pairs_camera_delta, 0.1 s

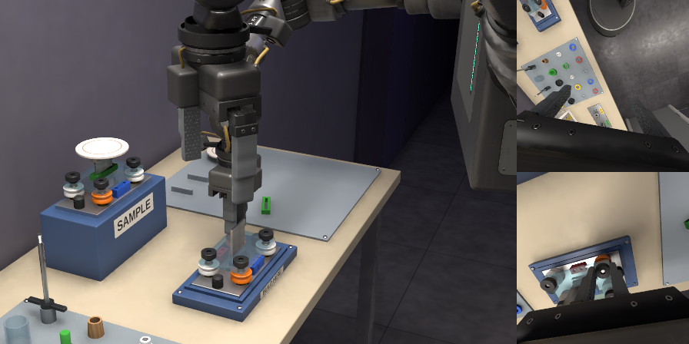R -41 93 1408, -2 91 40, 46 -35 81, 25. L -45 -4 817, -1 91 41, 49 36 -79, 110. Camera 728, 1 -91 -41

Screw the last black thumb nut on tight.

R: position x=+1 y=+0 z=+0 rotation rx=-0.6 ry=+27.2 rz=+11.6 grip=-10 | L: position x=+0 y=+0 z=+0
